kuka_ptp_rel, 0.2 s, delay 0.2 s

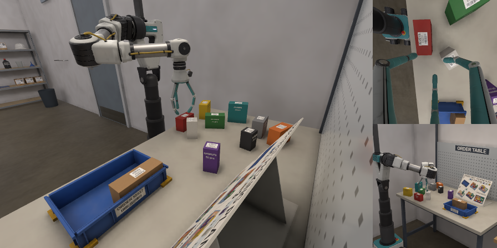R joints 65 50 -75 108 -106 90 -98, 440 -165 136, 0 1 -100, 90 -43 -1, 72, tips 0 -60 199, 29 17 200, -29 17 199. Torso joints 491. Base. Camera 1010 -776 432, -61 68 -41, 76 65 -4

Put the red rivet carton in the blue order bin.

PTP_REL {A1 -0.28, A2 -2.31, A3 -1.58, A4 -0.28, A5 -1.06, A6 -0.72, A7 -6.42}
GRIP(71.4)
